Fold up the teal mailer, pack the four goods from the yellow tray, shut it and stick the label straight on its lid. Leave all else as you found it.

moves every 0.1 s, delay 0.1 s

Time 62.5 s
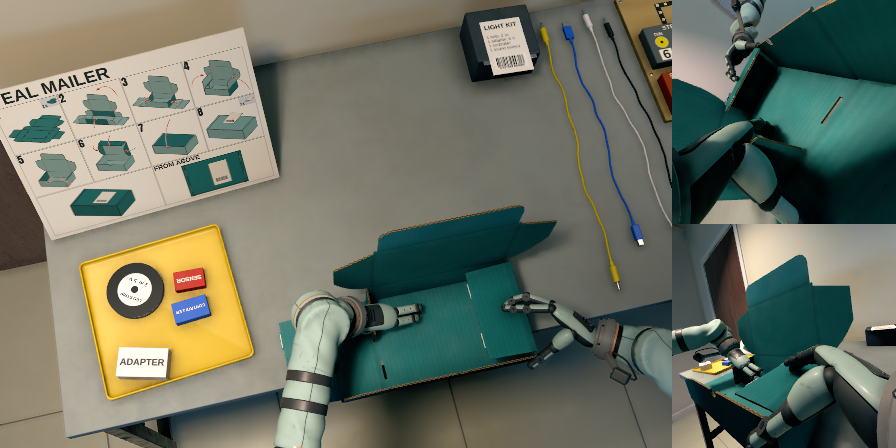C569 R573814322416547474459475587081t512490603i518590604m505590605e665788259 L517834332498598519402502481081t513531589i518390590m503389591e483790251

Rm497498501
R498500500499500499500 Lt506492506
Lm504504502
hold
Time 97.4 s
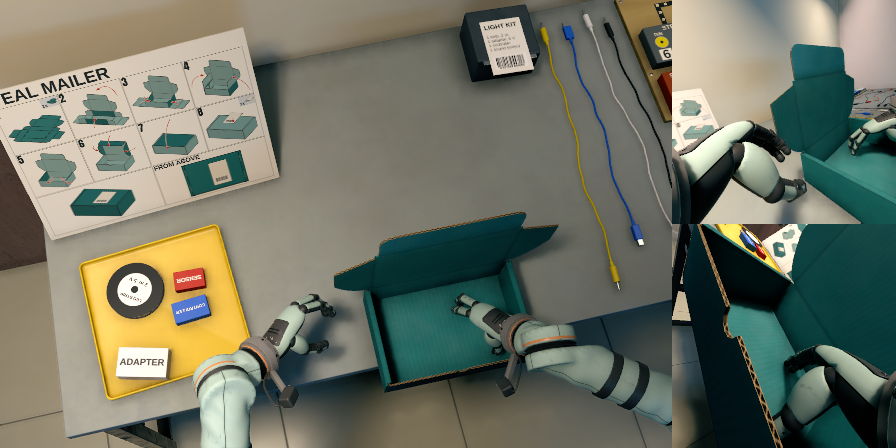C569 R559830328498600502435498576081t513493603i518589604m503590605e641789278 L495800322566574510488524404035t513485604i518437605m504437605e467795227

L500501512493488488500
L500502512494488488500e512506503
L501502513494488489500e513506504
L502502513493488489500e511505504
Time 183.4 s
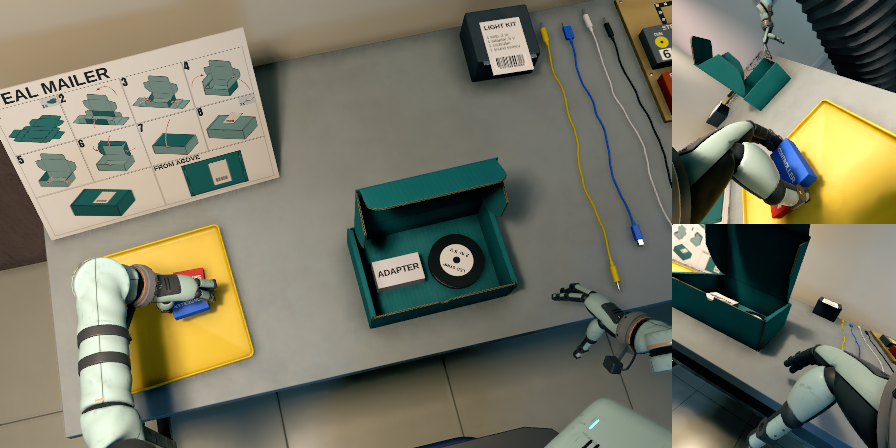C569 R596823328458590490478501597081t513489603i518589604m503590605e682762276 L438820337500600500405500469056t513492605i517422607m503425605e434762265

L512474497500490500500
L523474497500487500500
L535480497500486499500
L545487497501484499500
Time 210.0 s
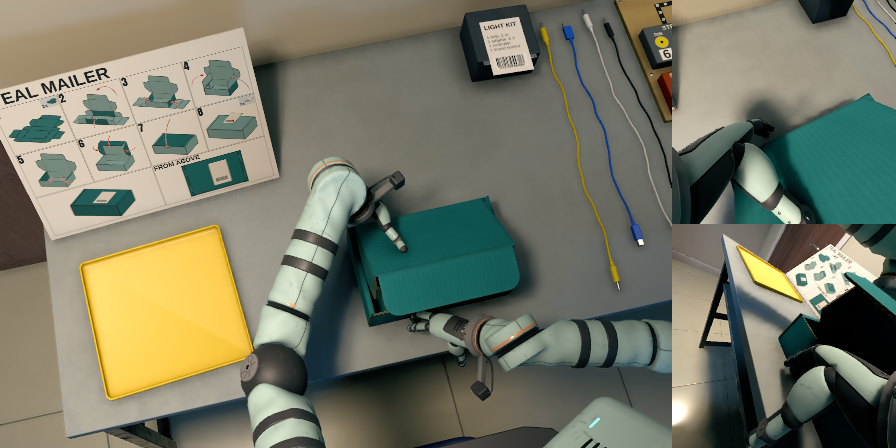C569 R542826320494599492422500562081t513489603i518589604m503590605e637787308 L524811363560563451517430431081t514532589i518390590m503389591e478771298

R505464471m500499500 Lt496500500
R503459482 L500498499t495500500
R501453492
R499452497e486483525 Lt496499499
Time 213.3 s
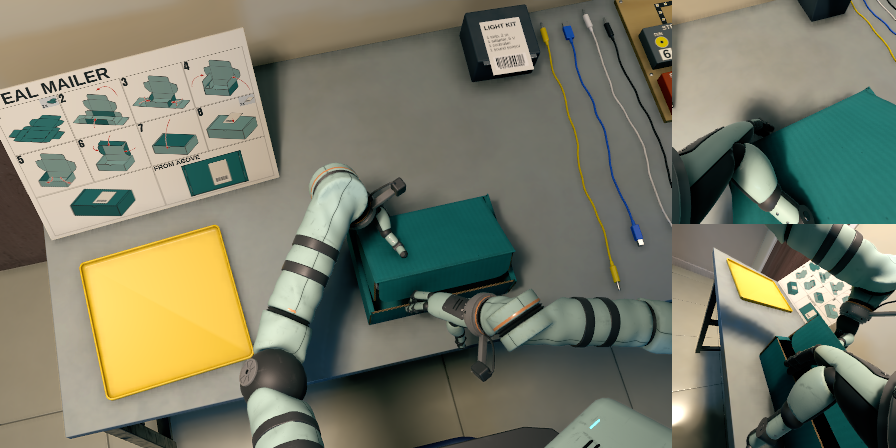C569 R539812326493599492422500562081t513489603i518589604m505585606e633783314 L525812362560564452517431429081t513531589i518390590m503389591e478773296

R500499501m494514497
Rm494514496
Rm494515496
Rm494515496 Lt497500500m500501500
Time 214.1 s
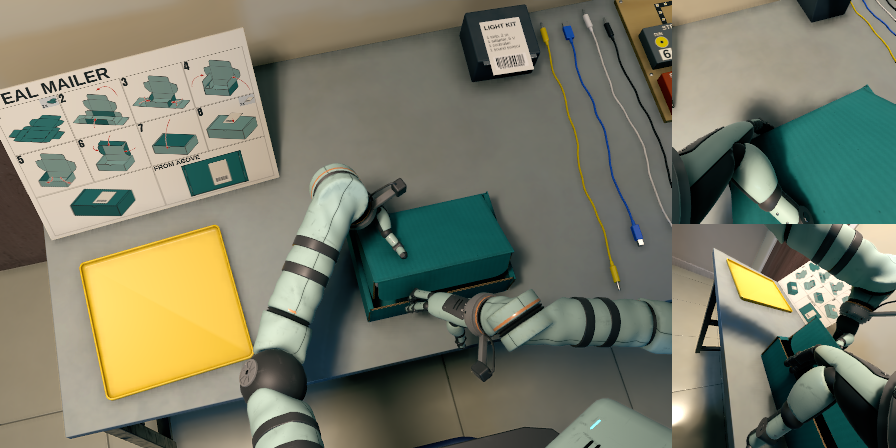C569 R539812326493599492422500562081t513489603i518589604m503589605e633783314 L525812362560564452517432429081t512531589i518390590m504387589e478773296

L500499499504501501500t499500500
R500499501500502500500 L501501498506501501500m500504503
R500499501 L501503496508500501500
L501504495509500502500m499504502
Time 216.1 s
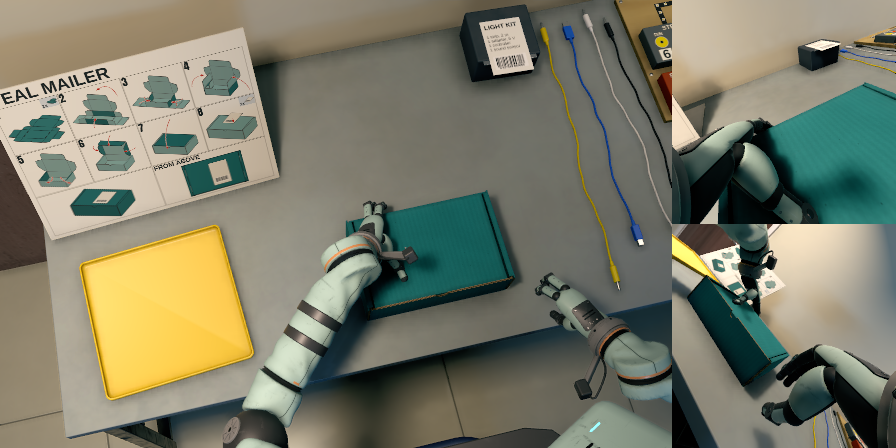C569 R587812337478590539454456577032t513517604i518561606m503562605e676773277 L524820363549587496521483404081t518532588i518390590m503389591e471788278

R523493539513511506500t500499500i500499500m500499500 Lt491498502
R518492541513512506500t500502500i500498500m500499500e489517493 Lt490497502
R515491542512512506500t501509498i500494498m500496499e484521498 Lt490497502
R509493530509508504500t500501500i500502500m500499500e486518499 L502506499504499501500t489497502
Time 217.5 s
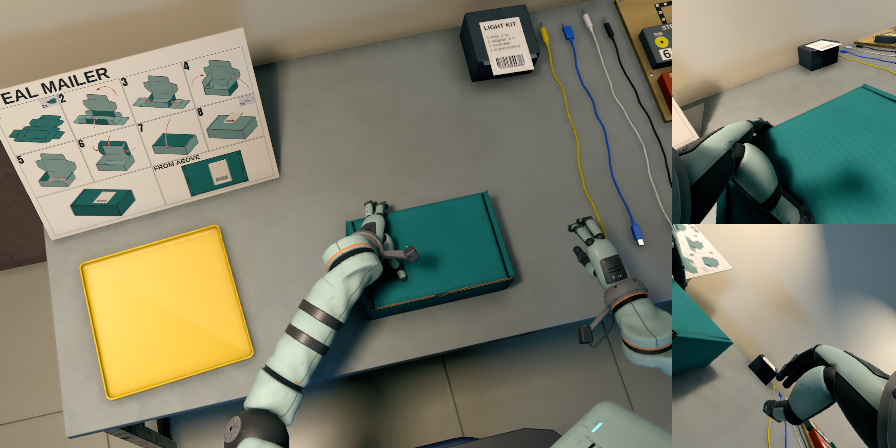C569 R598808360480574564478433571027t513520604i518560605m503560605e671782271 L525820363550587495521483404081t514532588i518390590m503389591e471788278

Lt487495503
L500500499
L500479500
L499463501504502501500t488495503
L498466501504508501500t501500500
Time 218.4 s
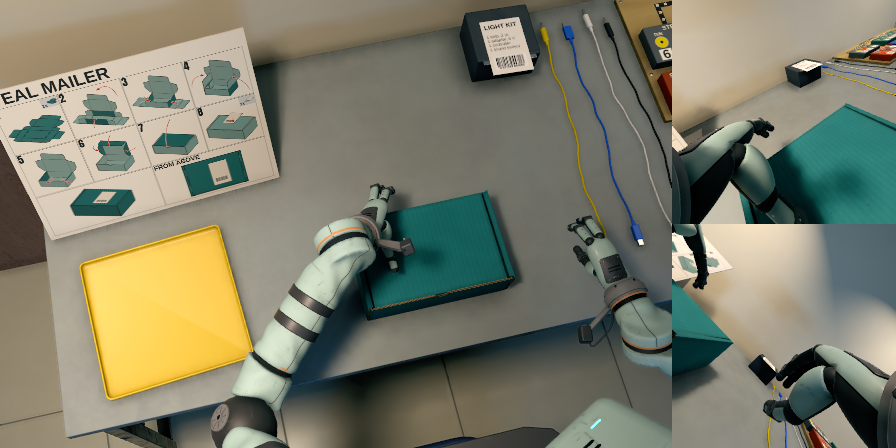C569 R598808361480574564478433571027t513520604i518560605m503560605e671782271 L524806364546588491503488401081t509530590i518390590m503389591e467782283

L495493502502519501500
L494493502502519501500
L493493502503518501500
L493494502502518502500
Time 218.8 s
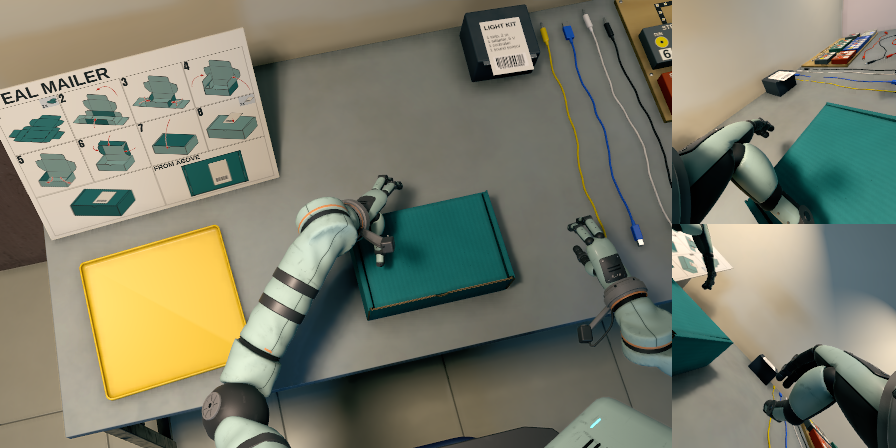C569 R598808361480574564478433571027t513520604i518560605m503560605e671782271 L521804365540590482475492403081t513531589i518390590m503389591e464777286

L494494502502519502500
L494494502503519502500
L493495502502518502500
L493496502502518502500
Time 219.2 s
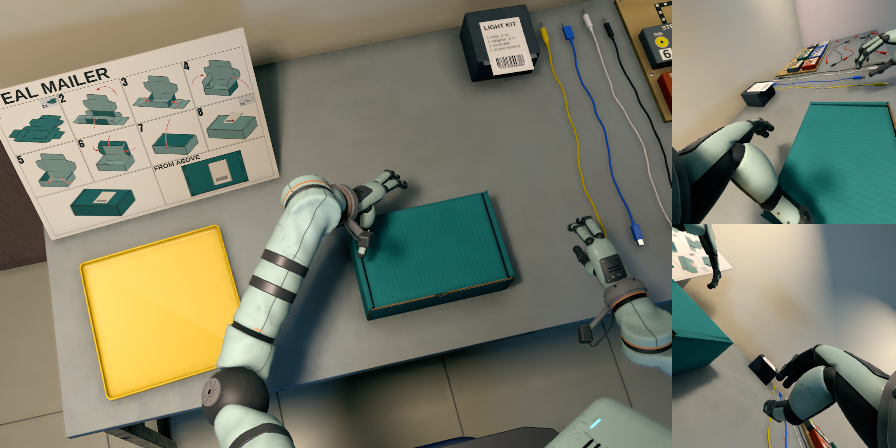C569 R598808361480574564478433571027t513520604i518560605m503560605e671782271 L518802366531592475449494414081t513531589i518390590m503389591e465772291

L493496502502518501500
L493495501502518501500
L493495501503519502500
L493496502503519502500
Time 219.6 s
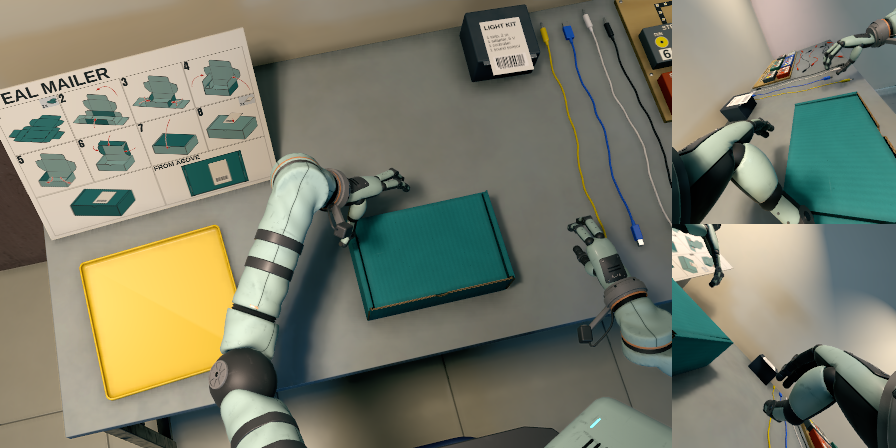C569 R598808361480574564478433571027t513520604i518560605m503560605e671782271 L515801368522593471427495431081t513531589i518390590m503389591e468767296

L494496502502518502500
L494496501502518502500
L494496501502516502500
L496497500501509501500
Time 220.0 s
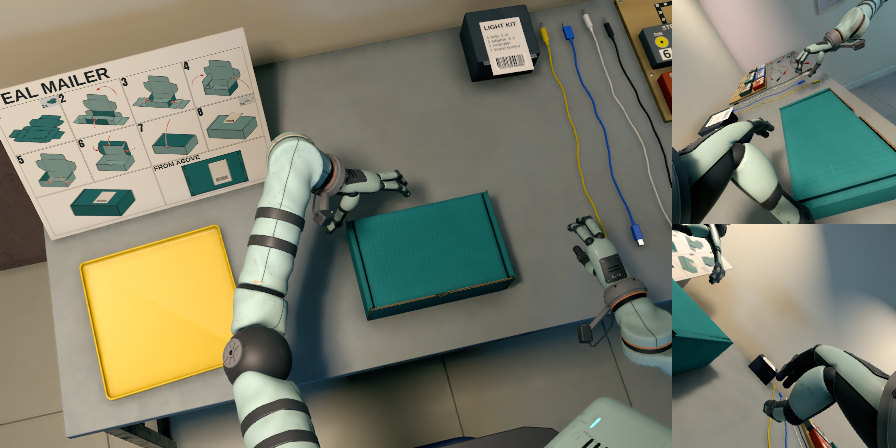C569 R598808361480574564478433571027t513520604i518560605m503560605e671782271 L512800369512594469413496452081t513531589i518390590m503389591e474760302

hold
L499498498501500501500
hold
hold
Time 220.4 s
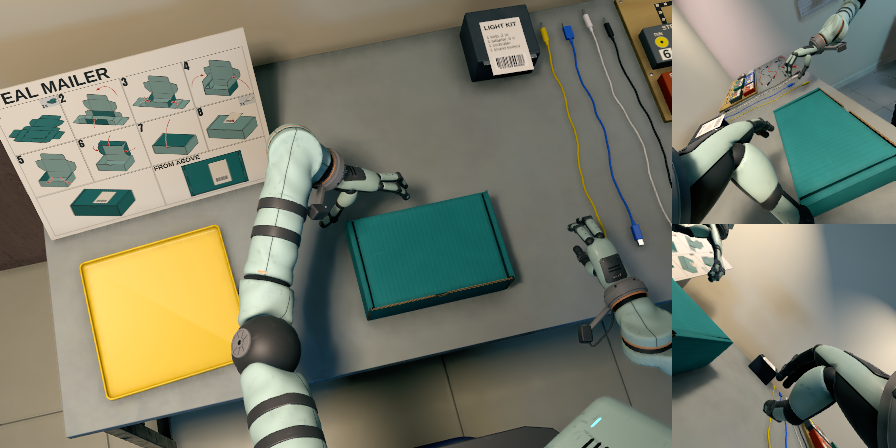C569 R598808361479574564478433571027t513520604i518560605m503560605e671782271 L511799369507595470408495462081t513531589i518390590m503389591e476758304

Lt501500500
Lt519488507i501498499m500498500
Lt545461507i502495497m501493500
Lt555431495i504492494m501489499
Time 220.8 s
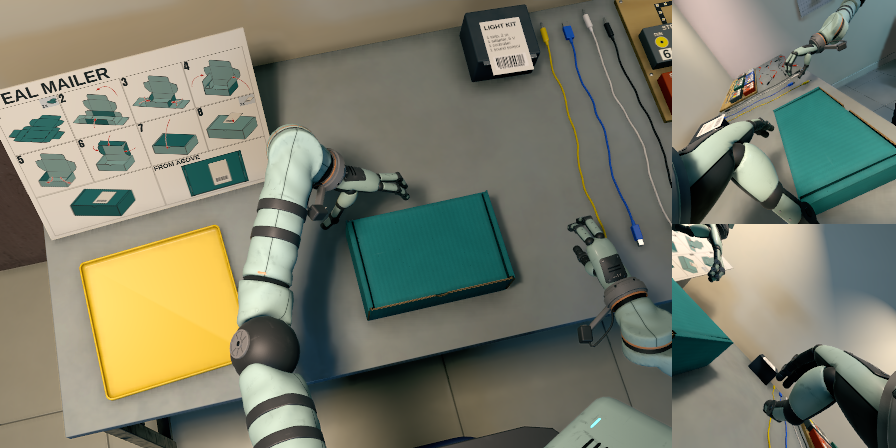C569 R598808361480574564478433571027t513520604i518560605m503560605e671782271 L511799369507595470408495462081t522527593i518389589m503388591e476758304

Lt537411476m501486496
Lt497413465i503495495m500489495
Lt478440472i501497497
Lt481473488i501500500m500500501
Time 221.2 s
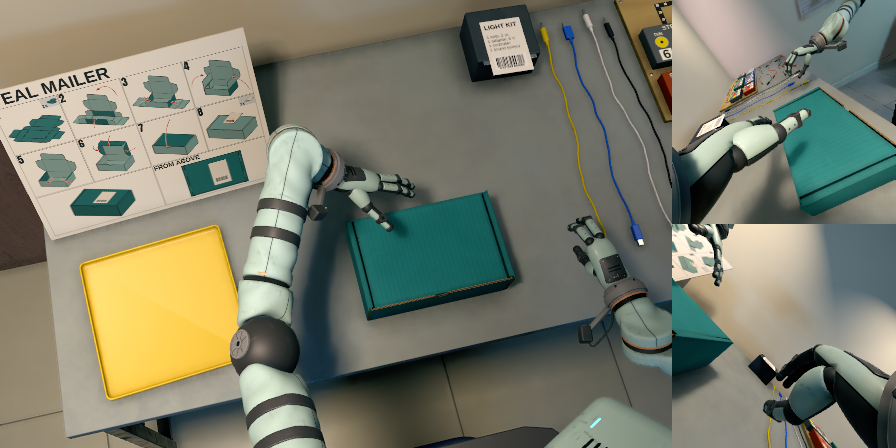C569 R598808361479574564478433571027t513520604i518560605m503560605e671782271 L511799369507595470408495462042t568431570i522381583m504372586e476758304

Lt489494501i499520514m500514511
Lt495509512i497563513m500555520
Lt490519518i495581483m500587494
Lt480526518i496562460m501578458
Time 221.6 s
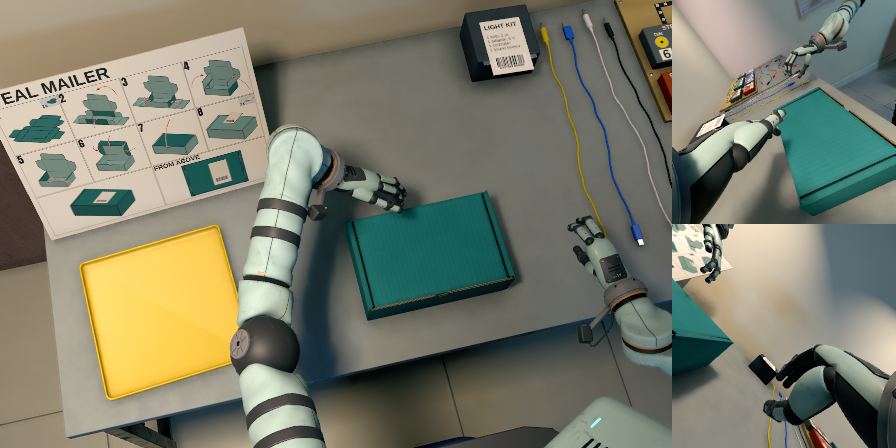C569 R598808361480574564478433571027t513520604i518560605m503560605e671782271 L511799369507595470408495462000t550420570i521419600m504403604e476758304

Lt482521512i498528460m500545452
Lt486513506
Lt493505502i500501494
Lt497503501i500500496m500500495
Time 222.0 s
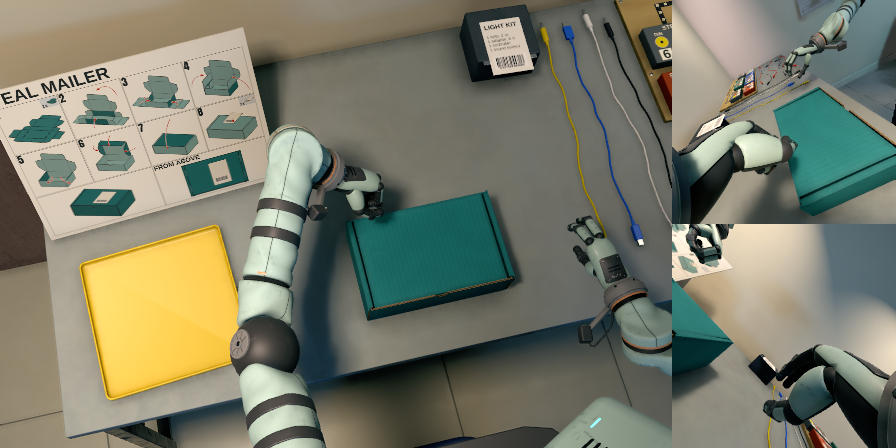C569 R598808361479574564478433571027t513520604i518560605m503560605e671782271 L511799369507595470408495462000t531443585i518465557m505467558e476758304

Lm500499496
R500497499 L499498499
Re503503504 Le498506502
Re504506506 L500497498e495512502
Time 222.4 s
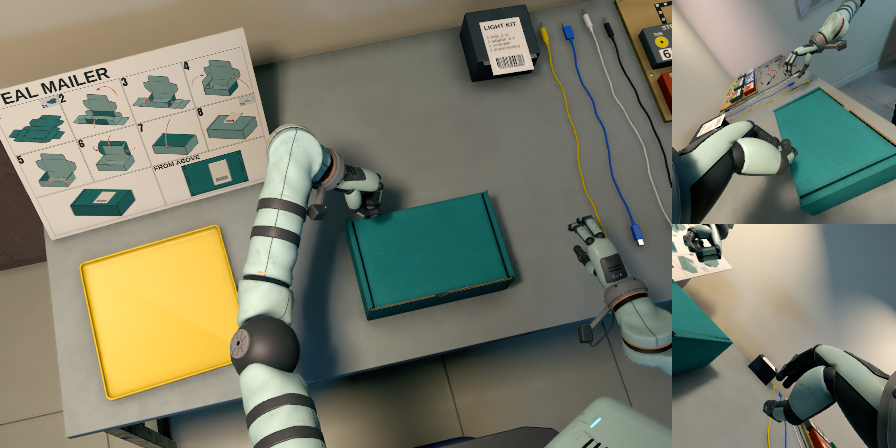C569 R598807361480574564478433571027t513520604i518560605m503560605e671782271 L511799369507595470408495462000t529445586i517465554m505466554e476758304

Re505508508 Le492515503
R499496500e506508508 Le491514504
Re506510509 Le491516505
Re506510509 Le491516506
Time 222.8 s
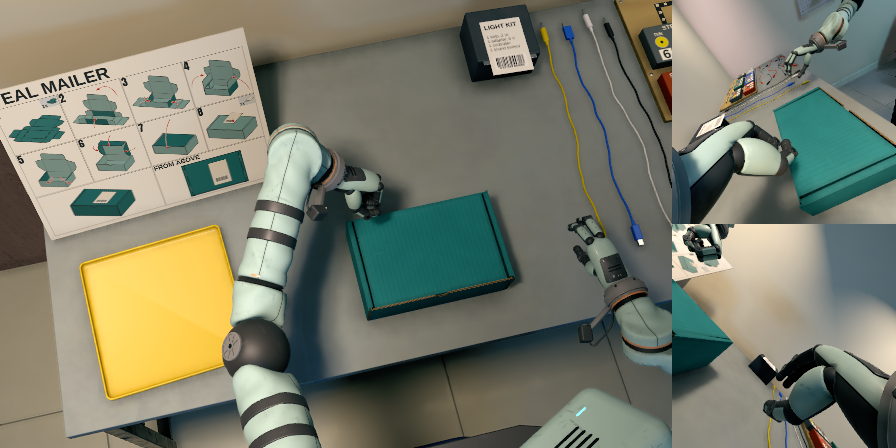C569 R598808361480575563478434571027t513520604i518560605m503560605e673785273 L511799369507595470408495462000t529445586i517465554m505466554e472764305

R499498499501500500500e506510509 Le491516506
Re506509509 L499498499e492515506
R500498499e505508509 L499498499e493513506
Re504508507 Le494511506
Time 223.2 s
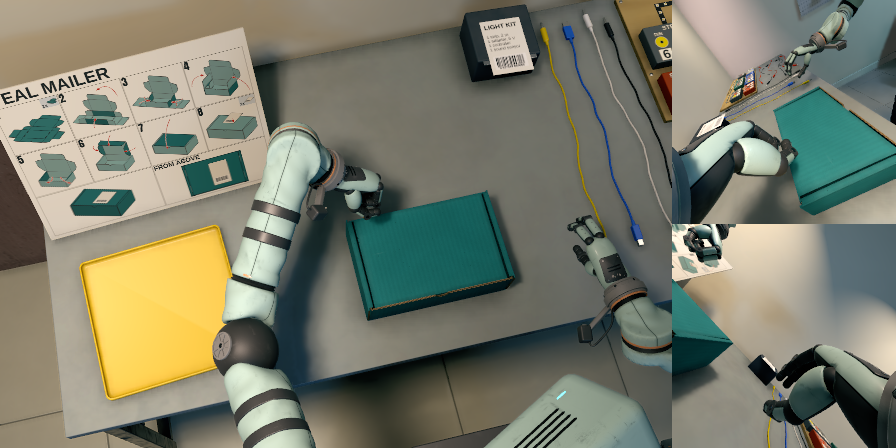C569 R598808361480574564477433571027t513520604i518560605m503560605e676789277 L511799369507595470408495462000t529445586i517465554m505466554e468772307

R500499498e502506506 L500499498e496508505
Re501504504 Le498505503
R499499499
hold
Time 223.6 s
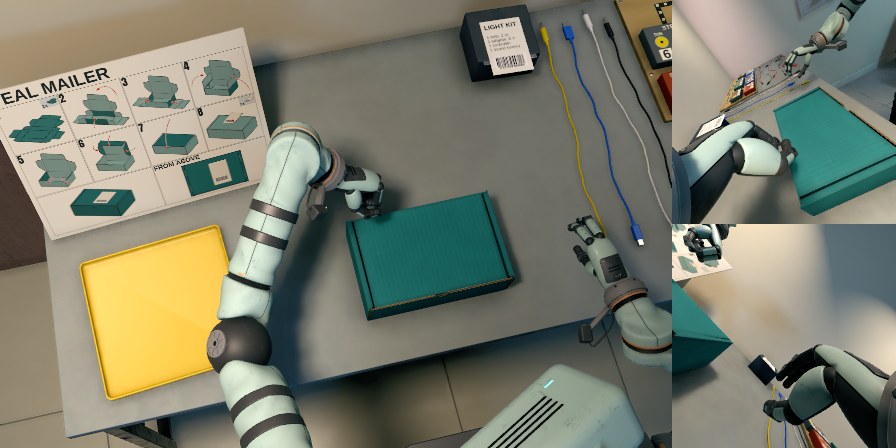C569 R598808361480574564478433571027t513520604i518560605m503560605e678791279 L511799369507595470408495462000t529445586i517465554m505466554e465776308

hold
hold
hold
R495499519501501500500
R490499539502502500500
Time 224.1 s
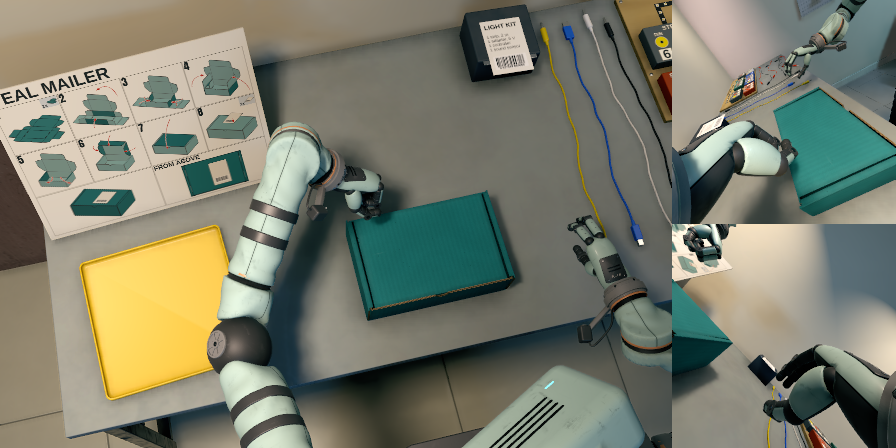C569 R598808361480574564478433571027t513520604i518560605m503560605e677791279 L511799369507595470408495462000t529445586i517465554m505466554e465776308

R488499546503503501500e478515537
R488499547503503501500
R489499546503503501500
R489498546503503501500
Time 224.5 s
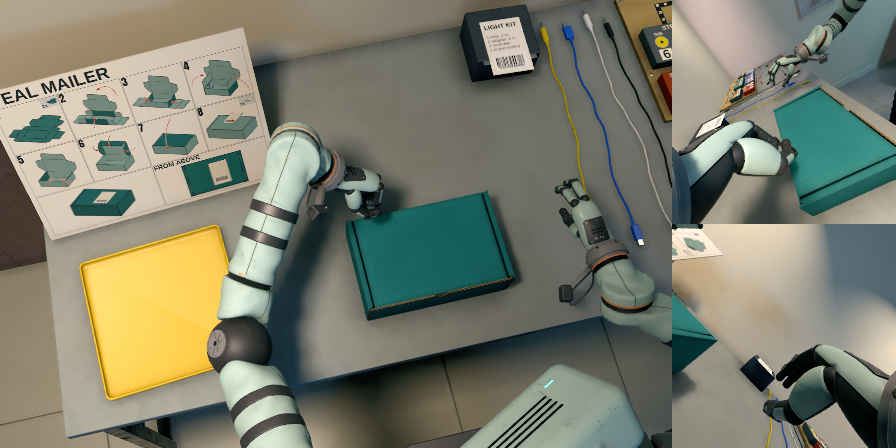C569 R594808380482572567481430569027t513520604i518560605m503560605e669797294 L511799369507595470408495462000t529445586i517465554m505466554e465776309

R489498545503503500500e473506532
R489499546503503500500e472503532
R489500546503503501500e470503531
R489499546503503501500e468502530
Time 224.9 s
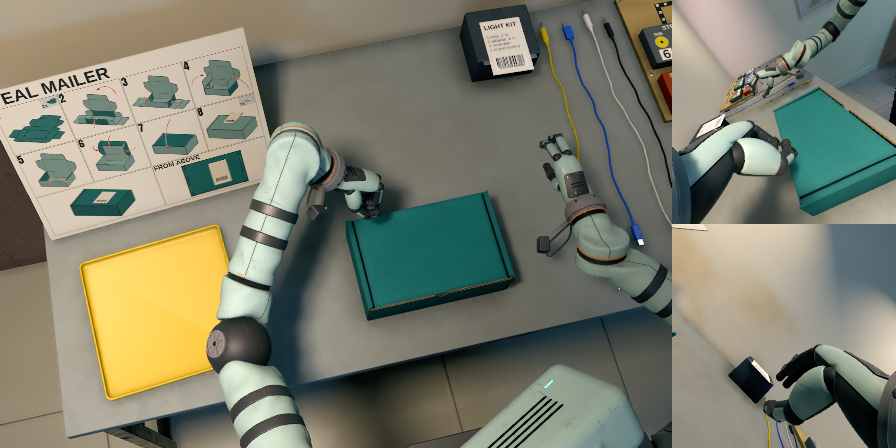C569 R589808401484568571485427567027t513520604i518560605m503560605e657801307 L511799369507595470408495462000t529445586i517465554m505466554e465776308

R489500546503503501500e466500529
R489501546503503500500e464498528
R490506544502502500500e463496526
R492510540e464495523
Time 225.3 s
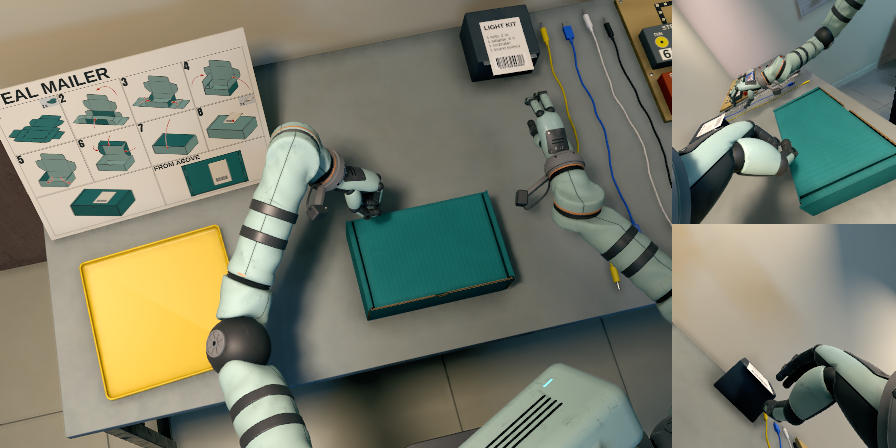C569 R585809422487565575488424564027t513520604i518560605m503560605e643801319 L511799369507595470408495462000t529445586i517465554m505466554e465776308

R496507523e476496514
R499502506
hold
hold
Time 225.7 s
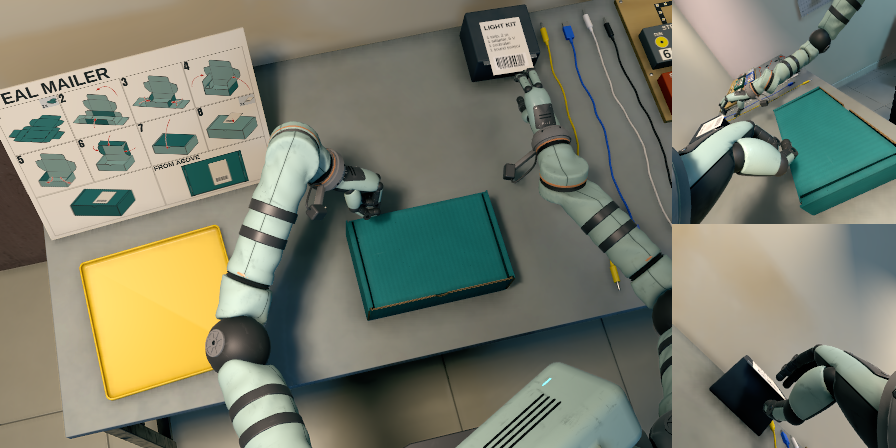C569 R582813434487565575489424564027t513520604i518560605m503560605e634799325 L511799369507595470408495462000t529445586i517465554m505466554e465776308

hold
hold
hold
R500497498
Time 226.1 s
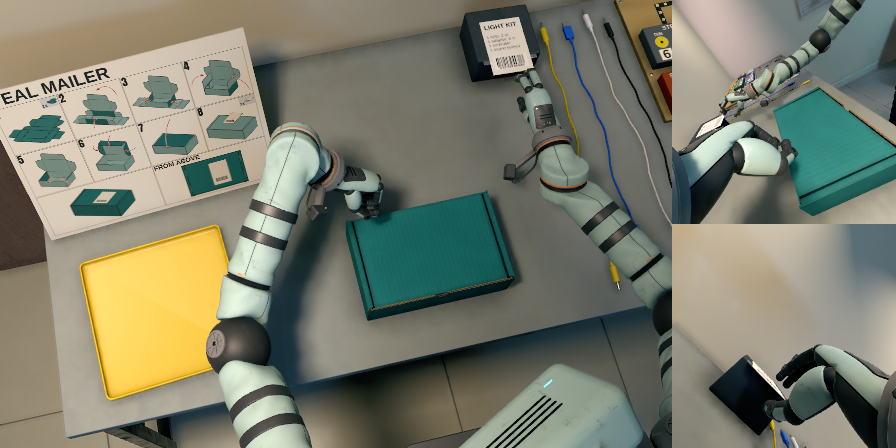C569 R582813434487565575489424564027t513520604i518560605m503560605e634799325 L511799369507595470408495462000t529445586i517465554m505466554e465776308

hold
hold
hold
R499501507
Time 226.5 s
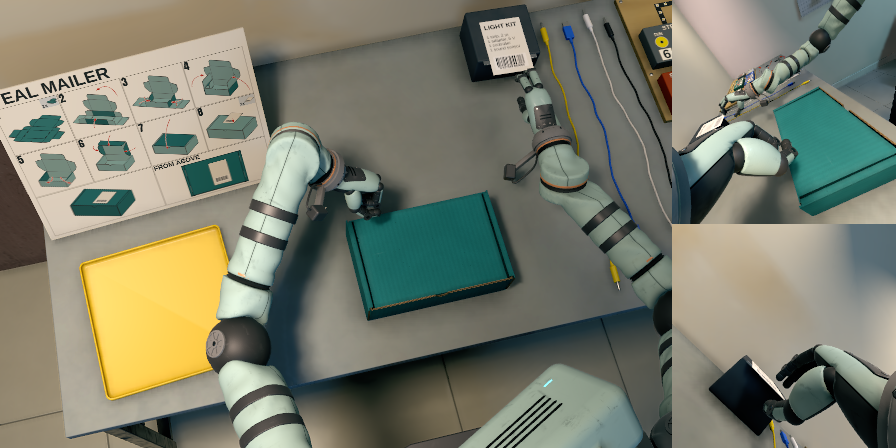C569 R583812433487565575489424564027t513520604i518560605m503560605e634799325 L511799369507595470408495462000t529445586i517465554m505466554e465776308

R497503515
R496502517
R496499517
R497497518
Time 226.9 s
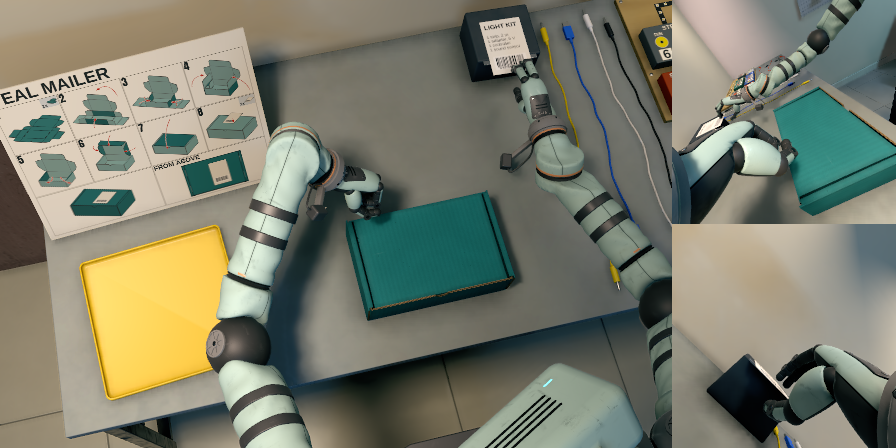C569 R581814440487565575489424564027t513520604i518560605m503560605e629798328 L511799369507595470408495462000t529445586i517465554m505466554e465776308

R497497516
R498498508
R499498501
hold
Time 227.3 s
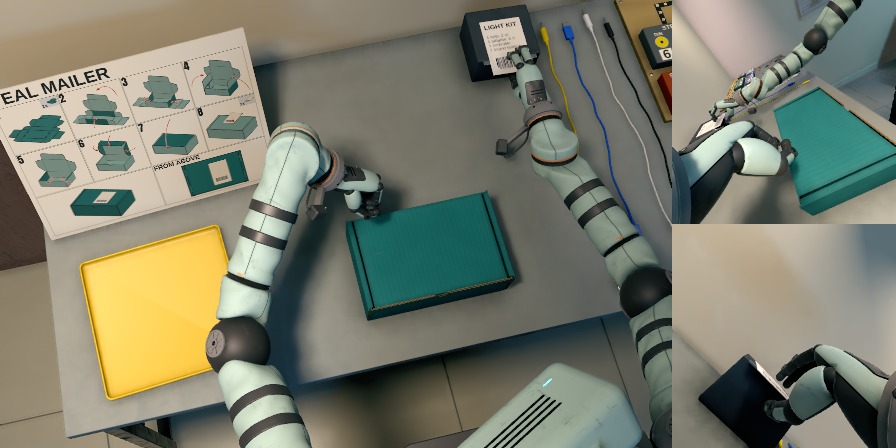C569 R580814446487565575489424564027t513520604i518560605m503560605e621794332 L511799369507595470408495462000t529445586i517465554m505466554e465776308

Rt500502500i500498500m500498500
Rt500504500i500495500m500495500
hold
Rt500504500i500495500m500495500
Rt500503500i500495500m500495500
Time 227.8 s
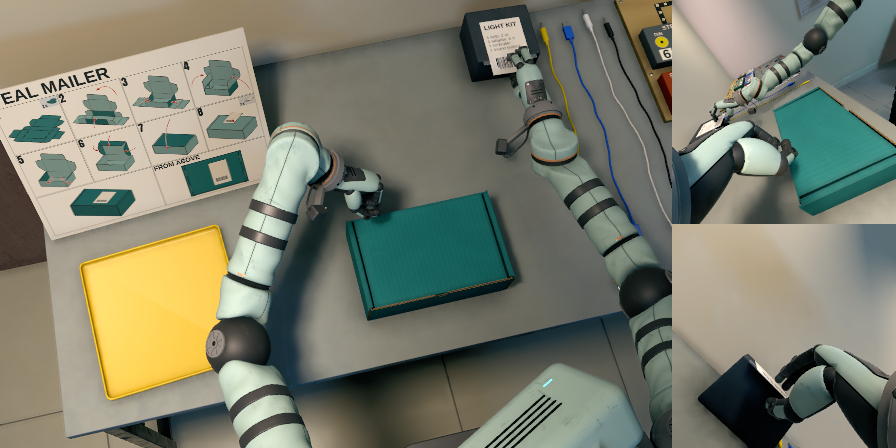C569 R580814446487565575489424564020t513523604i518555605m503555605e620794332 L511799369507595470408495462000t529445586i517465554m505466554e465776308

Rt500503500i500495500m500495500
Rt500503500i500495500m500495500
Rt500503500i500495500m500499500
Rt500504500i500495500m500501500
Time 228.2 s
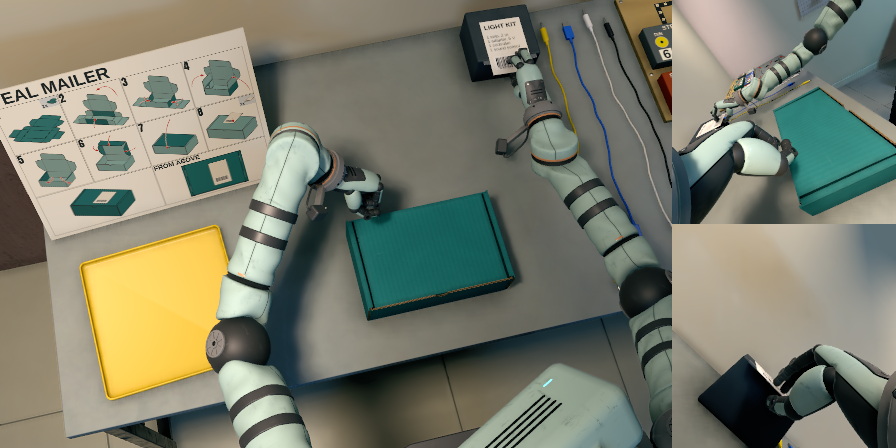C569 R580814446487565575489424564012t513526604i518550605m503551606e620794332 L511799369507595470408495462000t529445586i517465554m505466554e465776308

Ri500500499m500501500
Rt500504500i500500499
Rt500504500
Rt500504500
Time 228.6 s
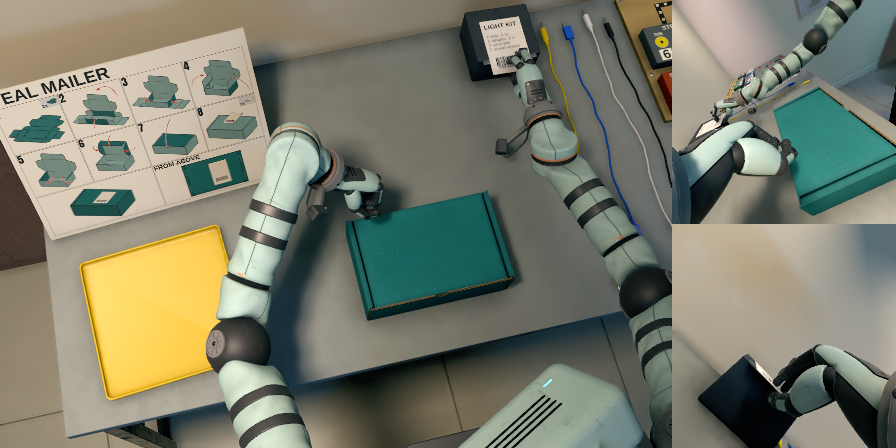C569 R580814446487565575489424564009t513530604i518550605m503552606e620794332 L511799369507595470408495462000t529445586i517465554m505466554e465776308

Rt500504500i499500500
Rt500504500i500499500
Rt500505500i500499500
Rt500502499i500498499m500498499
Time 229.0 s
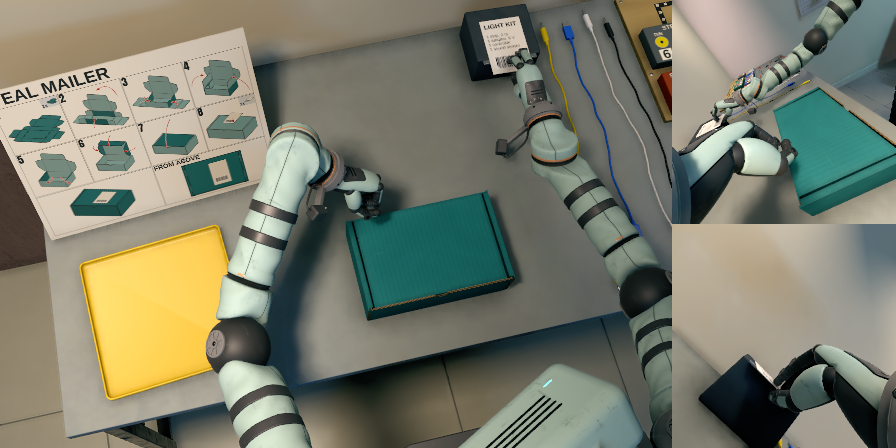C569 R580814446487565575489424564006t513533605i518551606m503552606e621795332 L511799369507595470408495462000t529445586i517465554m505466554e465776308

Rt501508497i500493498m500496499
Rt501513494i499489496m501494497
Rt501514494m501494497
Rt501509496i499492497
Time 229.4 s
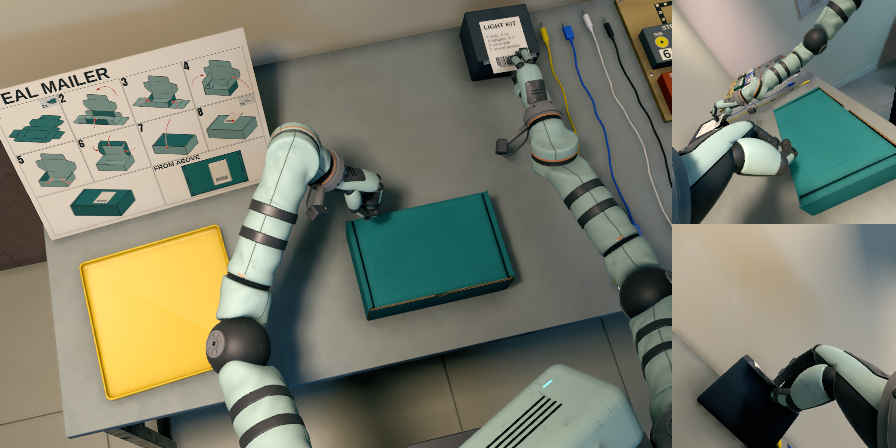C569 R580813446487564575489423563001t513537603i517550605m503551605e620794332 L511799369507595470408495462000t529445586i517465554m505466554e465776308

Ri500491497m500494498
Rt501507497i500490496
Rt501509497m500494498
Rt501510496
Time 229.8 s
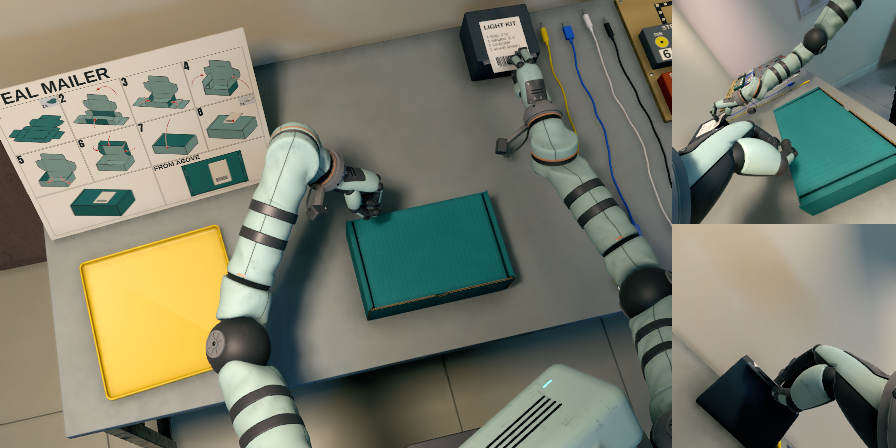C569 R580813446487564576489423563000t513537603i518549605m504551605e620794332 L511799369507595470408495462000t529445586i517465554m505466554e465776308

hold
hold
R500490500m500494497
R500480501
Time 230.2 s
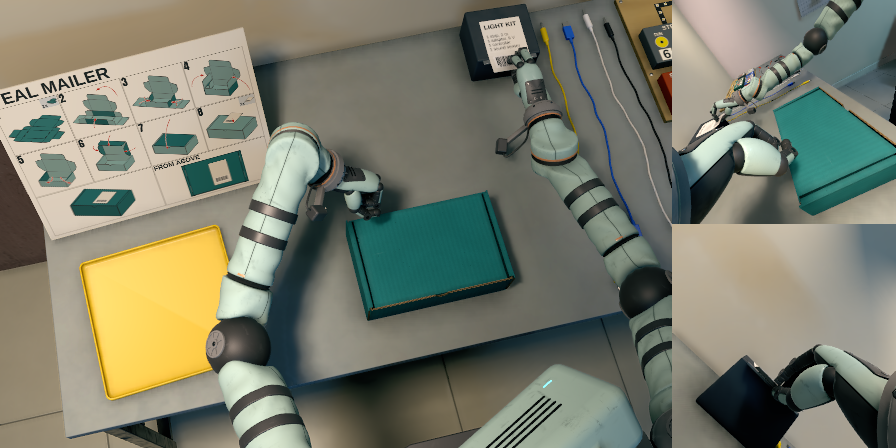C569 R580813446487564575489423563000t513538603i518549605m504550605e620794332 L511799369507595470408495462000t529445586i517465554m505466554e465776308

R500470499501500500500i500490496m500496498 L500498499
R500462496t501508497m500497499e515484507
R499459492502499500500i499492497e517483506
R497462487502499501500e516488502
